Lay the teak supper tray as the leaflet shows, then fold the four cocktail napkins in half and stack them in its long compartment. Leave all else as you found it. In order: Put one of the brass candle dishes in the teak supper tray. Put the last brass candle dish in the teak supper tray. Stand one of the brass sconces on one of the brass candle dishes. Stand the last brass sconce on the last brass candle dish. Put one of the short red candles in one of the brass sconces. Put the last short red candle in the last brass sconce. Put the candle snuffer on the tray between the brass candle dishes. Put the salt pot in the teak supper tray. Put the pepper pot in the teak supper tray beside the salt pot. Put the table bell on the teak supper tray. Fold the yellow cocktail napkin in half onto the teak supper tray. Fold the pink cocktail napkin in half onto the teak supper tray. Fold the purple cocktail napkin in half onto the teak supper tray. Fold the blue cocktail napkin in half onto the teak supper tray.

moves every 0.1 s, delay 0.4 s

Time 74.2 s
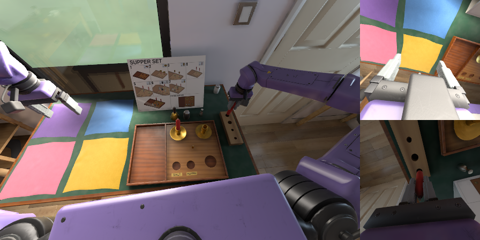C558 R568630354500600500400500502020e615552288 L388594318500600500599500514094e364570244 E492558

R453484467500496500500
R451491465500495500500
R451495465500495500500
R453498466
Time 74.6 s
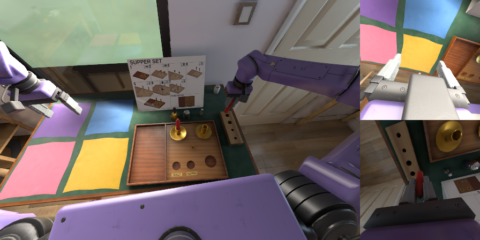C558 R558617347500600500400500500020e614547286 L388594318500600500599500514094e364570244 E492558

R458504470499497501500
R465510474
R473514480
R480514485
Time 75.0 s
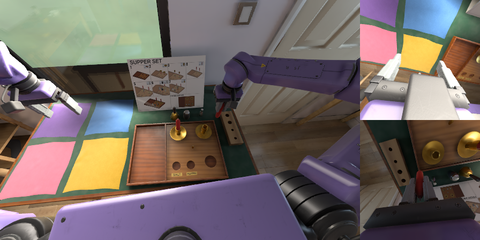C558 R543614336501600501400501495020e610542288 L388594318500600500599500514094e364570244 E492558

R488510491
hold
hold
hold
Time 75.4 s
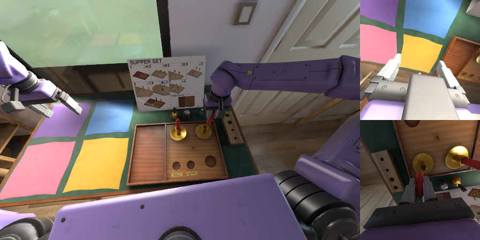C558 R532617328501600500400501493020e606540293 L388594318500600500599500514094e364570244 E492558

hold
R500504500
R499508500
R500512501
R500514501
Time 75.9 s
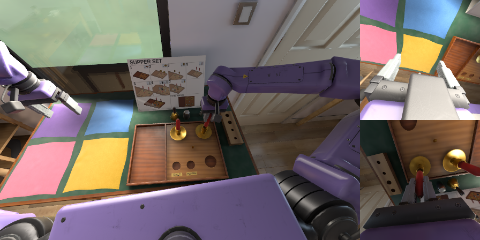C558 R530619327500600500400500493020e604540294 L388594318500600500599500514094e364570244 E492558

R500514500
R500514500
R500514500
R500515500
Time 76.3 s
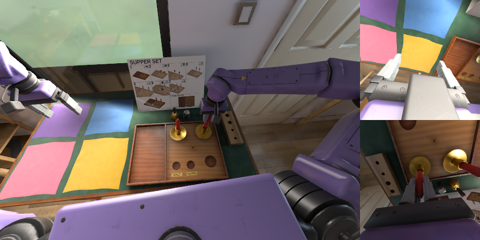C558 R530621327500600500400500493020e604541295 L388594318500600500599500514094e364570244 E492558

R500514500
R500513500
R500509500
R500505500
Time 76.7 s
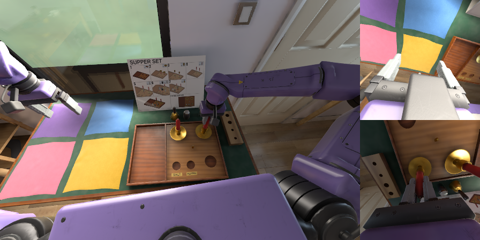C558 R530626327500600500400500493020e603542297 L388594318500600500599500514094e364570244 E492558

hold
hold
hold
R500503500500500500520
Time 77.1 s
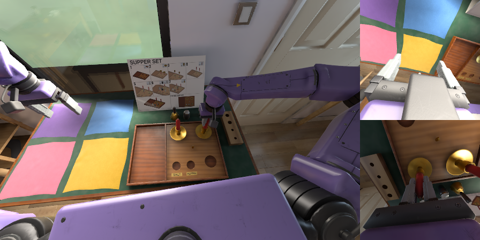C558 R530629327500600500400500493020e602543298 L388594318500600500599500514094e364570244 E492558

R500501500
hold
hold
hold
hold
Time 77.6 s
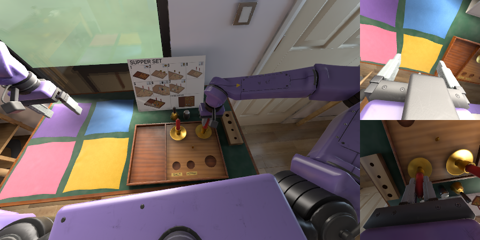C558 R530629327500600500400500493034e602543298 L388594318500600500599500514094e364570244 E492558

hold
hold
hold
hold
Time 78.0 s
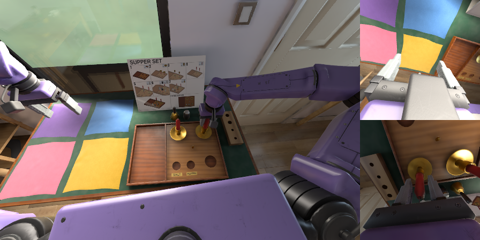C558 R530629327500600500400500493040e602543298 L388594318500600500599500514094e364570244 E492558

R501492500
R501483500
R500472500
R500464500
R500457502500501500500
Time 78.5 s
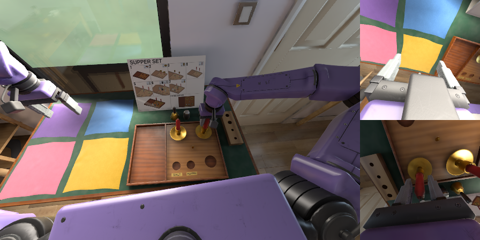C558 R530629327500600500400500493040e602543298 L388594318500600500599500514094e364570244 E492558

R500454505500503500500
R500464514500508500500
R500479523500514500500
R500492530500518500500
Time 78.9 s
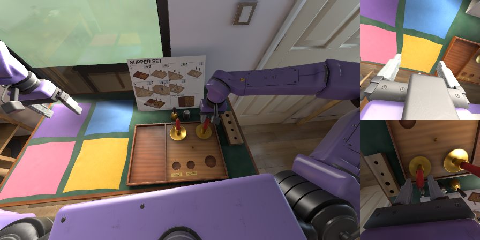C558 R530621327500600500400500493040e603541296 L388594318500600500599500514094e364570244 E492558

R500500533499520500500
R500503534500521500500
R500505534500521500500
R501505535500521500500
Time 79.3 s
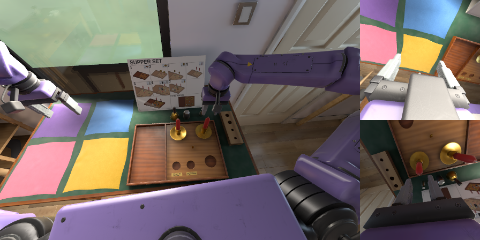C558 R530610332500600501400500502040e603537293 L388594318500600500599500514094e364570244 E492558

R501505535500521500500
R501509535501521500500
R500515534501520500500
R500527531501517500500
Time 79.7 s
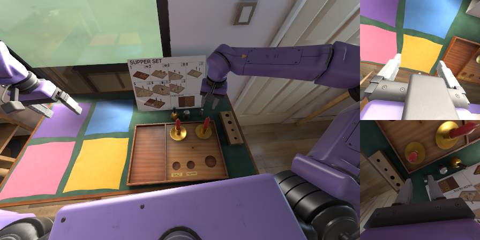C558 R530611342500600500403500524040e599537297 L388594318500600500599500514094e364570244 E492558

R500540526501513500500
R500548520500509500500
R501552514501506500500
R500548508
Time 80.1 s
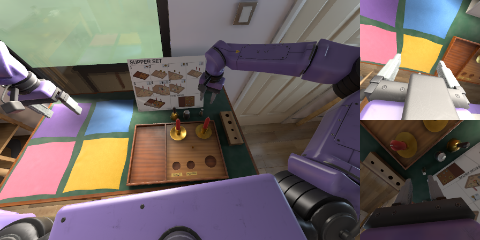C558 R530614352500600500410500544040e595539301 L388594318500600500599500514094e364570244 E492558

R501543504
R500535501
R500527500
R500517500
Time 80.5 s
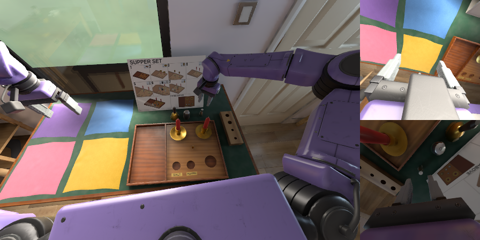C558 R530628359500600500416501553040e591545307 L388594318500600500599500514094e364570244 E492558

R500509500
hold
hold
hold
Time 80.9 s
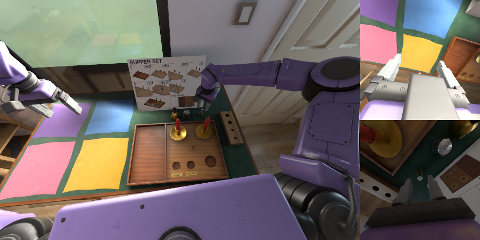C558 R530639359500600500416500554040e589550310 L388594318500600500599500514094e364570244 E492558

R500507500
R500514500
R500519500
R501520500
R500514500
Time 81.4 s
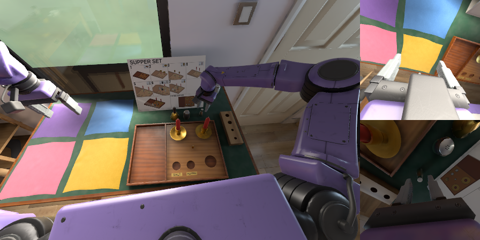C558 R530640359500600500416500554040e589551310 L388594318500600500599500514094e364570244 E492558

hold
R500503499
hold
hold
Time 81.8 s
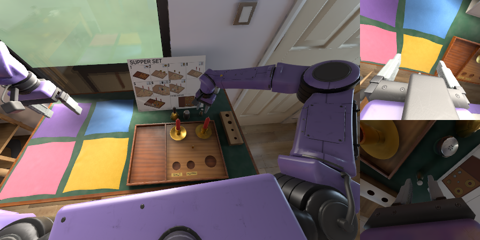C558 R530645359500600500416500554040e588553311 L388594318500600500599500514094e364570244 E492558

R500500500500500500494
hold
R500500500500500500494
hold
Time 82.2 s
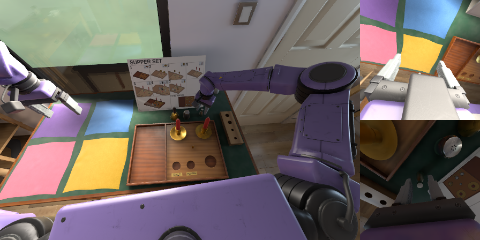C558 R530647359500600500416500554040e588554312 L388594318500600500599500514094e364570244 E492558

R500500500500500500494
hold
R500500500500500500494
hold
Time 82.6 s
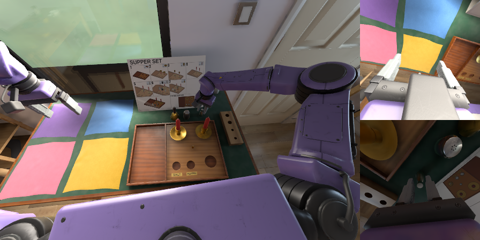C558 R530647359500600500416500554029e588554312 L388594318500600500599500514094e364570244 E492558

R500500500500500500494
hold
R500500500500500500495
hold
